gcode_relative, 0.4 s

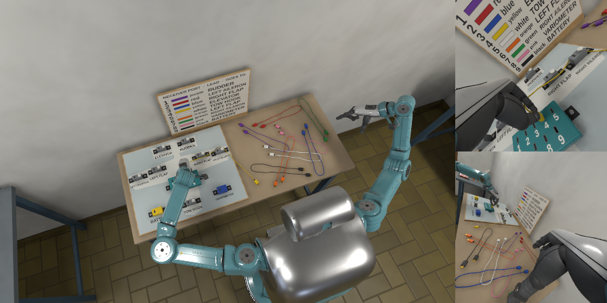R 471 -390 250, -4 31 -95, 75 63 17, 72, tips 15 -12 123, 16 105 124, 6 44 74. L 568 355 73, 0 0 -100, -100 0 0, 0, tips 16 -40 123, 17 -54 124, 7 -44 71. Base. Camera 23 318 1356, 41 -13 -90, -33 -94 -2

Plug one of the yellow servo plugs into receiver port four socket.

T2 G91 G1 X-1.8 Y0.4 Z-7.3 A0.2 B-0.8 C-0.1 S0.0
T2 M100 (thumb) -0.4 1.1 0.8
T2 M100 (index) -0.5 -1.6 0.6
T2 M100 (middle) 0.0 -0.1 -2.5
